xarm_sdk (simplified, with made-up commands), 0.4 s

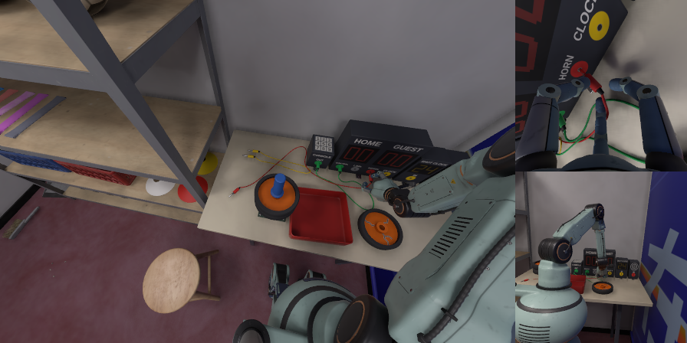R 497 -213 808, 71 1 -70, -70 0 -71, 32, tips 0 -27 147, 19 11 146, -19 11 147. Base. Camera 39 224 1506, 51 10 -86, 20 -98 0
arm.set_servo_cartesian([496.7, -213.1, 808.5, -134.8, 0.2, -89.8])
arm.set_gripper_position(191)
arm.move_thumb(0.0, -27.2, 147.2)
arm.move_index(19.4, 11.2, 146.1)
arm.move_middle(-19.5, 10.6, 146.8)
base.move(0.0, 0.0, 0.0)

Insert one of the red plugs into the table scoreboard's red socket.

arm.set_servo_cartesian([495.4, -212.9, 807.9, -134.9, 0.2, -89.8])
arm.set_gripper_position(146)
arm.move_thumb(0.0, -24.7, 147.2)
arm.move_index(16.3, 9.3, 147.1)
arm.move_middle(-14.3, 8.6, 146.8)
base.move(0.1, 0.0, 0.0)
